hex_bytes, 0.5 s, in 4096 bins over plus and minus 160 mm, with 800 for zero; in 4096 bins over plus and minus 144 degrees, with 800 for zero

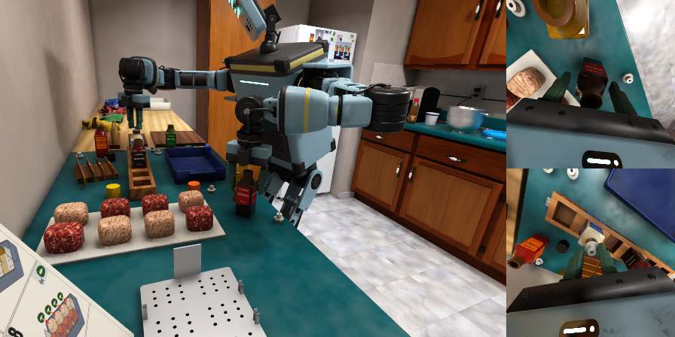R -436 226 1071, -2 100 0, 93 1 -37, 28. L 4 296 707, 0 100 1, 94 0 -34, 72. Base. Camera 378, 2 32 95, 100 -7 0

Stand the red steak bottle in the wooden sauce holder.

800800800800800800BE78007FE87C7FE80280EA53800800800
